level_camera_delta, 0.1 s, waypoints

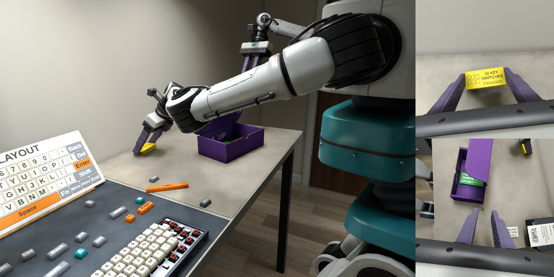R 153 143 1075, -32 89 -32, -70 1 71, 30. L -256 343 915, -55 80 25, 41 0 91, 86. Base. Camera 367, -1 33 94, 100 4 0

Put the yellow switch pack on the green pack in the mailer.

R500500500500499500500 L511448495500500500498 B500500500
